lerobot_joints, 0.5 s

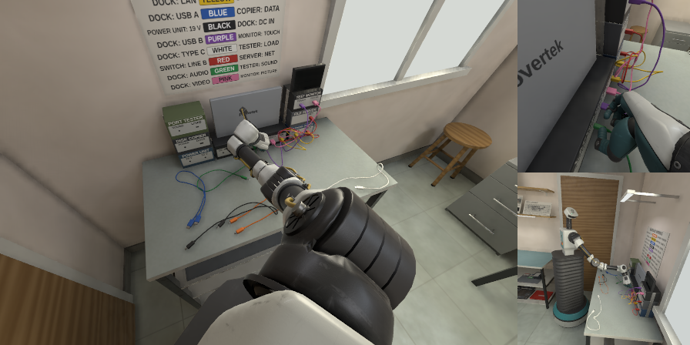R joints 28 36 49 -5 -66 124, 466 -678 851, 50 -15 -85, -55 -81 -18, 7, tips 17 31 107, 18 64 107, 6 43 72, -10 40 62, -22 40 56. Torso joints 396. Base. Head -56 48. Camera 42 -71 1496, 36 -55 -75, -83 -56 1
{"j1.pos": 27.8, "j2.pos": 35.6, "j3.pos": 48.8, "j4.pos": -4.6, "j5.pos": -66.4, "j6.pos": 124.3, "grip.pos": 7, "thumb_x.pos": 16.9, "thumb_y.pos": 31.5, "thumb_z.pos": 106.8, "index_x.pos": 17.6, "index_y.pos": 64.0, "index_z.pos": 107.5, "middle_x.pos": 6.2, "middle_y.pos": 42.7, "middle_z.pos": 72.1, "ring_x.pos": -9.8, "ring_y.pos": 40.3, "ring_z.pos": 62.2, "little_x.pos": -21.9, "little_y.pos": 39.6, "little_z.pos": 55.7, "t1.pos": 396.3, "forward.pos": 0.0, "left.pos": 0.0, "turn_left.pos": 0.0, "pan.pos": -56.0, "tilt.pos": 48.2}

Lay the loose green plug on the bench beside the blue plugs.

{"j1.pos": 5.9, "j2.pos": 41.0, "j3.pos": 82.2, "j4.pos": 1.5, "j5.pos": -80.5, "j6.pos": 121.6, "grip.pos": 9, "thumb_x.pos": 17.8, "thumb_y.pos": 29.9, "thumb_z.pos": 105.7, "index_x.pos": 17.4, "index_y.pos": 64.0, "index_z.pos": 107.4, "middle_x.pos": 6.5, "middle_y.pos": 43.5, "middle_z.pos": 74.2, "ring_x.pos": -9.7, "ring_y.pos": 40.2, "ring_z.pos": 65.2, "little_x.pos": -21.6, "little_y.pos": 39.6, "little_z.pos": 59.1, "t1.pos": 396.3, "forward.pos": 0.1, "left.pos": -0.1, "turn_left.pos": 0.0, "pan.pos": -56.0, "tilt.pos": 48.2}
